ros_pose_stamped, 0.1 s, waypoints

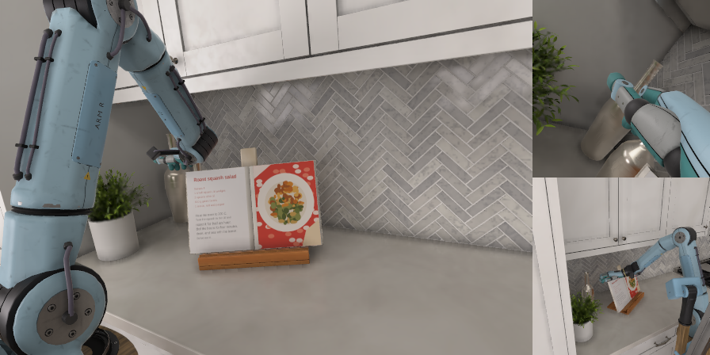R 729 227 1147, 20 48 -85, 44 73 52, 0, tips 65 96 79, 23 80 105, 5 85 111, -14 78 105, -31 69 91. Camera 47 -578 1362, 79 56 -23, 55 -83 -11
pose: {position: {x: 0.7291, y: 0.2267, z: 1.1472}, orientation: {x: 0.248, y: 0.930, z: 0.270, w: 0.036}}
gripper: {position: 0.0000}
thumb: {thumb_x: 0.0647, thumb_y: 0.0958, thumb_z: 0.0794}
index: {index_x: 0.0229, index_y: 0.0804, index_z: 0.1048}
middle: {middle_x: 0.0047, middle_y: 0.0847, middle_z: 0.1115}
ring: {ring_x: -0.0136, ring_y: 0.0782, ring_z: 0.1054}
little: {little_x: -0.0314, little_y: 0.0688, little_z: 0.0912}

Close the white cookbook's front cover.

pose: {position: {x: 0.7186, y: 0.2180, z: 1.1203}, orientation: {x: 0.250, y: 0.928, z: 0.275, w: 0.033}}
index: {index_x: 0.0226, index_y: 0.0812, index_z: 0.1056}
middle: {middle_x: 0.0047, middle_y: 0.0845, middle_z: 0.1115}
ring: {ring_x: -0.0129, ring_y: 0.0789, ring_z: 0.1063}
